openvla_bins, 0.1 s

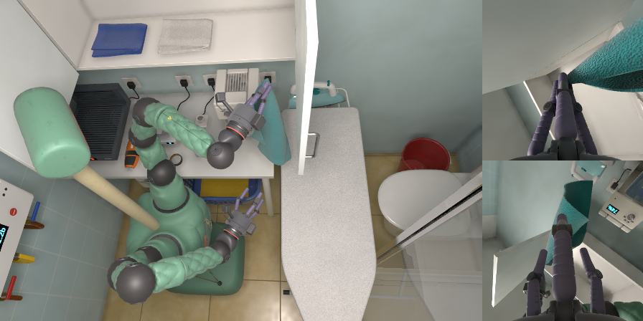R 55 130 1234, 54 -79 30, -31 15 94, 70. L 72 -214 972, 53 -82 21, 8 29 95, 6. Camera 2297, -12 -43 -89

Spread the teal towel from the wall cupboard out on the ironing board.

128 128 128 128 128 128 175 128 128 128 128 128 128 0
